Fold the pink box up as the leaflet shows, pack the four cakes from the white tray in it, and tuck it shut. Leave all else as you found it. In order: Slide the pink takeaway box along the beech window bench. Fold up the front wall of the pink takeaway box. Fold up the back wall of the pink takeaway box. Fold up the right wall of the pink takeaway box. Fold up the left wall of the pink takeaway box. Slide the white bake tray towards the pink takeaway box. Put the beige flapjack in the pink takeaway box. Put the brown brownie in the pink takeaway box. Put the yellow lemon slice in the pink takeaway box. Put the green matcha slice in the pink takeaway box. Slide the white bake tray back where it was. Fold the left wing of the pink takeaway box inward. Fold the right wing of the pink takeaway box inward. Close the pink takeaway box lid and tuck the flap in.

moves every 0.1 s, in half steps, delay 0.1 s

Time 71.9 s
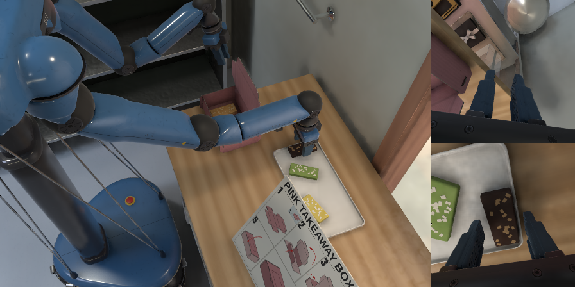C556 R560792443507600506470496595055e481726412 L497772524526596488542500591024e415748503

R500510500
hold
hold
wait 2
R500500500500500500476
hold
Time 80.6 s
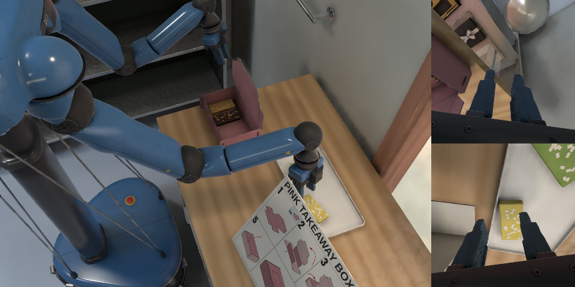C556 R557782394507598480576508564045e474736395 L497772524526596488542500591024e415748503

R524504482498510499500
hold
hold
R499498502500500500500
R500500500
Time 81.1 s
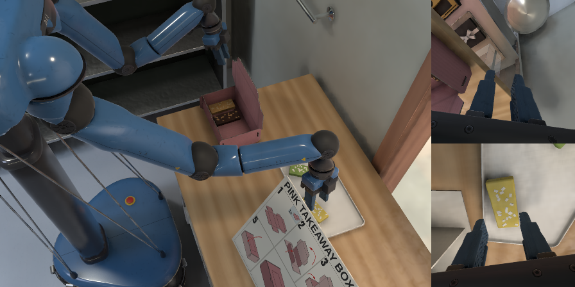C556 R563784389505597478582509557045e481731394 L497772524526596488542500591024e415748503

hold
hold
hold
R498498499
hold
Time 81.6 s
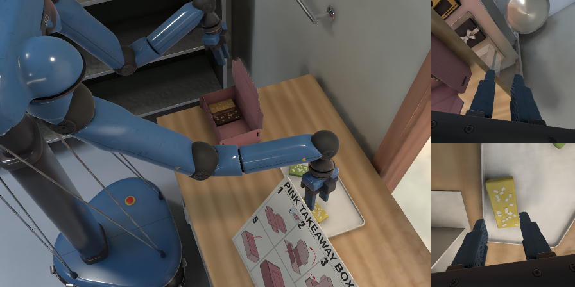C556 R563784389504597478582509557045e481731394 L497772524526596488542500591024e415748503

hold
hold
R499516502500500500510
R498532504
R499536502
R500530500
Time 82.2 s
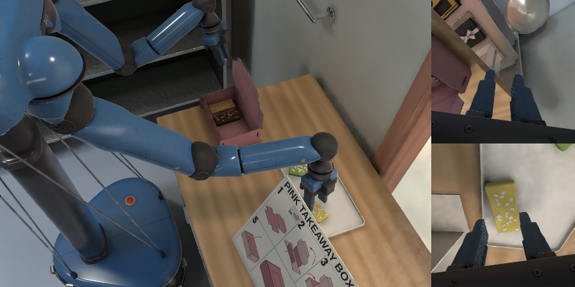C556 R562787389504597478582509557045e480731394 L497772524526596488542500591024e415748503

R500524500
R500518500
R500510500
hold
hold
